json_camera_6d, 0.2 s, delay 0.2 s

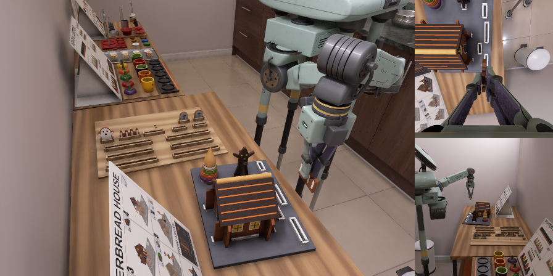R 220 68 618, -3 81 59, 98 -9 18, 7. Base. Camera 618, 3 -81 -59
{"arm": {"position": [0.220, 0.068, 0.618], "rotation": [-0.204, -0.583, 0.787, 0.978, -0.094, 0.185], "gripper": 0.007}, "base": [0.000, 0.000, 0.000]}

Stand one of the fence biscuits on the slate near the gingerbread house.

{"arm": {"position": [0.232, 0.123, 0.641], "rotation": [-0.207, -0.578, 0.789, 0.978, -0.097, 0.186], "gripper": 0.008}, "base": [0.000, 0.000, 0.000]}
